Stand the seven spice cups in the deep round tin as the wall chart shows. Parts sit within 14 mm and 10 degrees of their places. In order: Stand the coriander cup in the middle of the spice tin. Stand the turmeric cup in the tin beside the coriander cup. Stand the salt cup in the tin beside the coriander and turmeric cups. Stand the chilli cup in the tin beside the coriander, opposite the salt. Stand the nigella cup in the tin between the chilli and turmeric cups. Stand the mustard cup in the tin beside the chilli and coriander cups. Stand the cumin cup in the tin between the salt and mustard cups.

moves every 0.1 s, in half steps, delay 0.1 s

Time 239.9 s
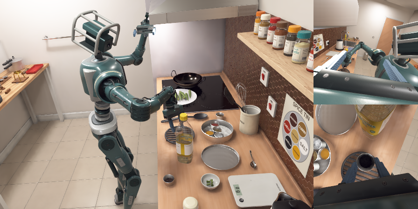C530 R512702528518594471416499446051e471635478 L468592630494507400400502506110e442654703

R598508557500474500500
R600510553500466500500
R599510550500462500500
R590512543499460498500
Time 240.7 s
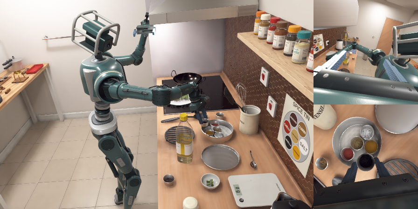C530 R550705549529594481446500416051e492633501 L468592630494507400400502506110e442654703

R512502505
hold
R501500497
hold
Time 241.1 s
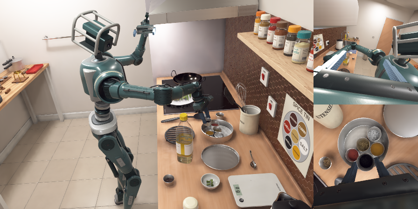C530 R554706551529594482449500414051e494634504 L468592630494507400400502506110e442654703

hold
R500500500
hold
R500510500
R503526501
R503542501
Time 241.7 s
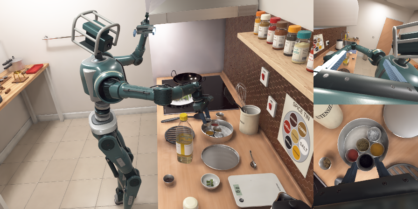C530 R554707550529594482449500414051e494634503 L468592630494507400400502506110e442654703

R501550502
R496548502
R498534501
R500520500
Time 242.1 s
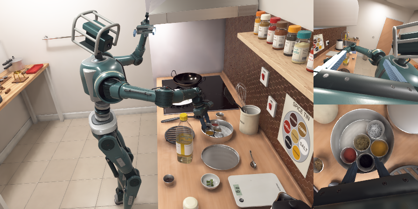C530 R554716551529594482449499414051e495639505 L468592630494507400400502506110e442654703

R500508500500498500500
hold
hold
hold
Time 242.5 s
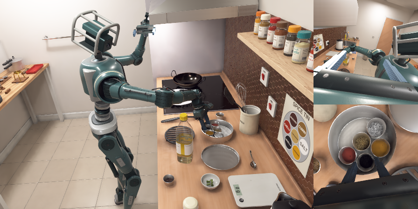C530 R554718551530594482450500414051e495639506 L467592630494507400400502506110e442654703

R498508501501500502510
R498508501501500502504
hold
R500500500
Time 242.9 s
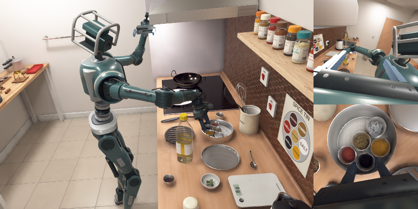C530 R554719551529594482450500414055e495640506 L468592630494507400400502506110e442654703

R498490501
R498470501
R488452495499502498507e492472484 Le500498500
R462446484498510496500
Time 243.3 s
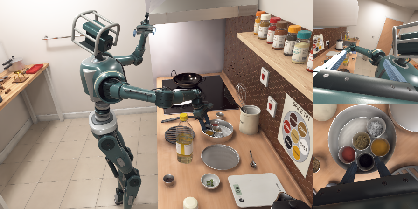C530 R553716551529594483450500414055e495639505 L468592630494507400400502506110e442654703

R437456470498514496513
R421478453498514496500
R414496444497510495500
R409504439495504496500
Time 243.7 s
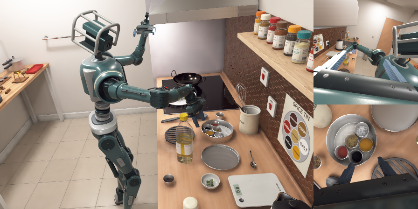C530 R542707545531593479443500418070e488634495 L468592630494507400400502506110e442654703

R412504440495498496500
R417504437495492496500
R417504433495486496500
R421504431496480493500
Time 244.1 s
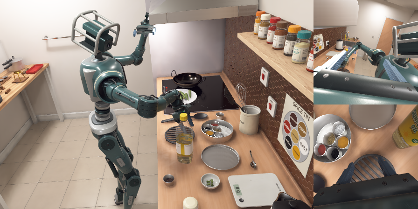C530 R523708532535591476444500417070e474636480 L468592630494507400400502506110e442654703

R423504427495474491500
R430504424495470491500
R438502420495470491500e320516459
R446502415497468490500e310508482
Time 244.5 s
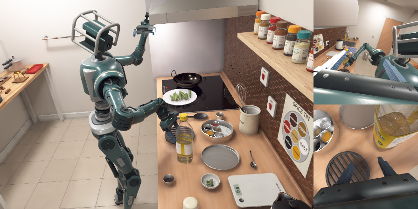C530 R507708516545587481460500408070e445640466 L468592630494507400400502506110e442654703

R455502411496468488500e317492504
R465502403497470486500e343468519
R476500398497472486500e379450527
R484500396498476483500e424442527
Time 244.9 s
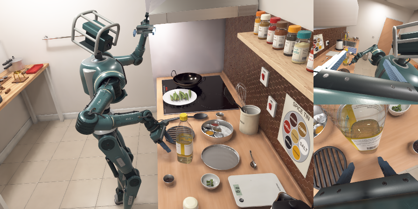C530 R497708497556582490482500402070e408638465 L467592630494507400400502506110e442654703

R491500396500482482500e460438519
R493498395500486482500
R489496397499490480500
R484494400499494480500
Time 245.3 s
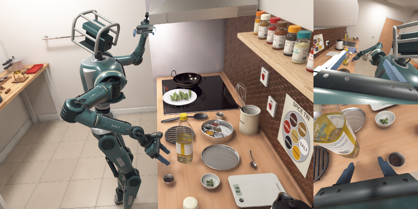C530 R495708475567574498496500400070e398624469 L468592630494507400400502506110e441654703

R480494411500496482500
R481496433501498488500
R485498458501500493500
R492500480
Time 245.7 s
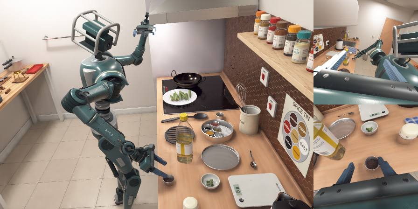C530 R491707456575566499500500400070e402615470 L468592630494507400400502506110e441654703

R498500492
hold
hold
hold
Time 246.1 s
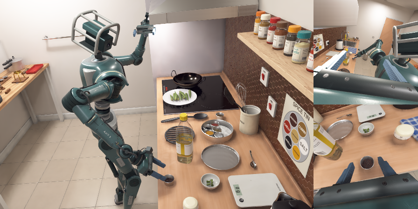C530 R490706453576564499499500400070e403615470 L468592630494507400400502506110e441654703

R512520501500500500495
R522540500500500500492
R524548499
R520540499
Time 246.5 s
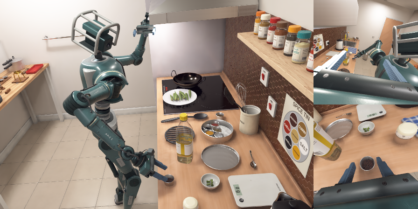C530 R492710453577564499499500400062e404619468 L468592630494507400400502506110e441654703

R509524500
hold
hold
R500500500500500500482
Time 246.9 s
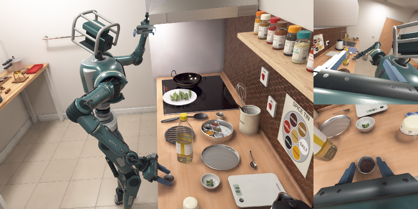C530 R495716453577564499499500400062e405625467 L468592630494507400400502506110e441654703

hold
hold
hold
hold
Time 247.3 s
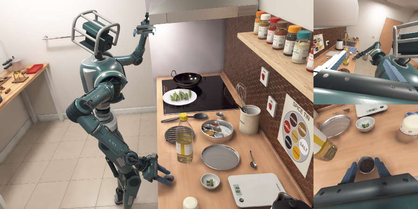C530 R495716453576564499499500400052e405625467 L468592630494507400400502506110e441654703

hold
hold
R500476500500500500490
R499452503500498500500e509448509
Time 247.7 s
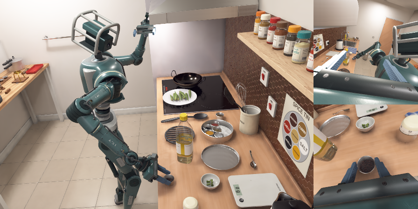C530 R495716453576564499499500400052e405625467 L468592630494507400400502506110e441654703

R497440520500486500500
R498444544499472498500
R497470576502464499500
R494496600502464499500
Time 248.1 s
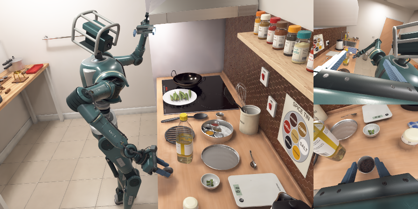C530 R495705457576564507510499400052e409612469 L468592630494507400400502506110e442654703

R490506609502466499500
R484506612500470500500
R477504611500476500500e483504502
R479502610502482499500e478514500
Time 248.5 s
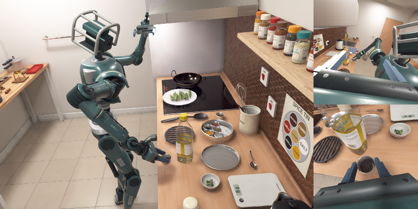C530 R492705480572564526534500406052e409610470 L468592630494507400400502506110e442654703

R496498608502488499500
R521492604500494500500
R545488594500500500500
R563486586500504500500e511600478
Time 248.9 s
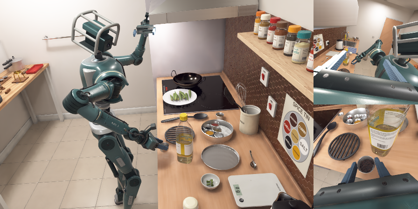C530 R492705503570564532542500409052e403618469 L468592630494507400400502506110e442654703

R577486577500508500500e542608476
R584484569498514501500e570602479
R587482563498516501500e602586487
R590482559499518498500e631544492
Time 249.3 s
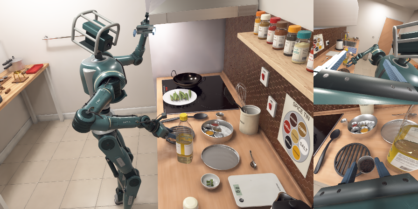C530 R507702520571564528537500407052e411640465 L468592630494507400400502506110e441654703

R593482553499518498500e657492501
R595486552499518498500e668466518
R595490552499516498500
R597494551499514498500
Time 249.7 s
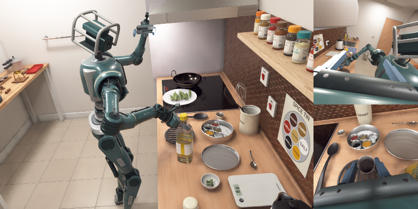C530 R526699532574565519525500403052e442642465 L468592630494507400400502506110e442654703

R598498545500512500500
R599502543502510499500
R600508540502506499500
R600514536500504500500
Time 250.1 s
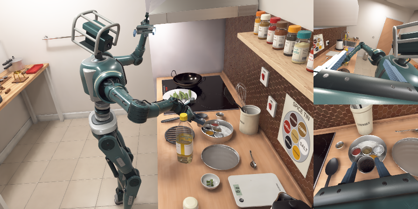C530 R547699542576564512516500401052e469637476 L468592630494507400400502506110e442654703

R598518528
R594520523500502500500
R575518515
R552516509e528500537
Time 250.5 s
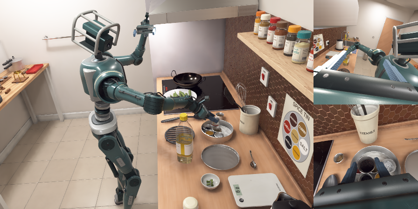C530 R568703548576564510513500401052e484636490 L468592630494507400400502506110e442654703

R528510501e515498519
R511504499
R504502498
hold
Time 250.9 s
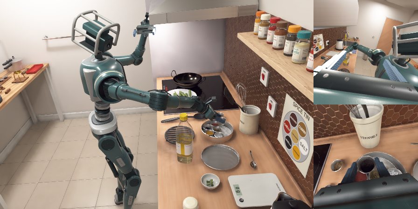C530 R576705549576564510513500401052e489636495 L468592630494507400400502506110e442654703

R500500500
hold
hold
hold
R515510503
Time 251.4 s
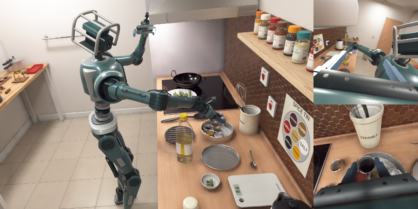C530 R576705549576564510513500401052e489636495 L468592630494507400400502506110e442654703

R529524507
R523544508
R509554504499500498500
R500546500
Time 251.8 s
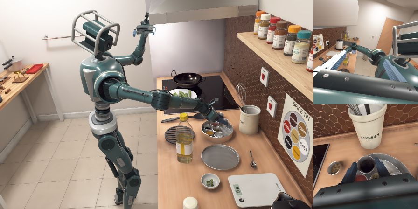C530 R580710551576565510513500401052e491639500 L468592630494507400400502506110e442654703

R500528500
R500514500
hold
hold
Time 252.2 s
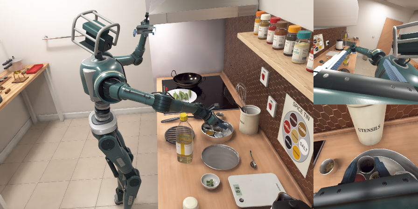C530 R580717551577564510512500401052e492643501 L468592630494507400400502506110e442654703

hold
hold
R498506501499498503510
R498506501499498503504
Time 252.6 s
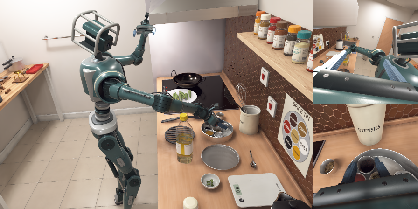C530 R580717550577563510512500401052e492643501 L467592630494507400400502506110e442654703

R500500500
R498482501
R496460497500502500500
R495454494501512502500
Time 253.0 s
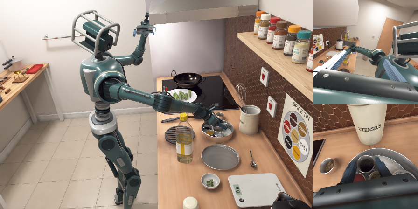C530 R580716551576564510513500401056e492642501 L468592630494507400400502506110e442654703

R491460491500526504503
R481470490499534507500
R472476485499536507509
R460484480500536509500e502484504 Le500500500
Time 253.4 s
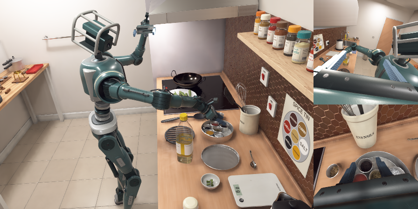C530 R578708549574567498498500400059e492638500 L468592630494507400400502506110e442654703

R452492478503536510503e501486502
R457490495503526510500
R469484519502514512500
R488486554501494511500
